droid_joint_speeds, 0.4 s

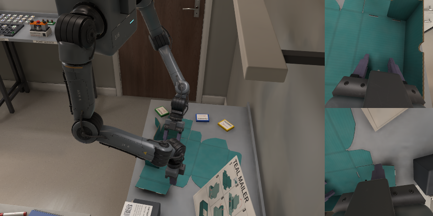R joints 0 15 -17 79 -46 -69 59, 368 -210 63, 0 0 -100, 3 -100 0, 0. L joints 8 24 -55 71 -38 -15 -5, 276 41 20, 0 -58 -81, -100 0 0, 56. Torso joints 747. Base. Camera 590 -1003 1169, -25 72 -64, 94 33 0

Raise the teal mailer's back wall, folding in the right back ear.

[0.22, -0.02, -0.31, -0.48, 0.39, 0.30, -0.18, 1.00, 0.00, 0.00, 0.00, 0.00, 0.00, 0.00, 0.00, 0.40, 0.000, 0.000, 0.000, 0.000]
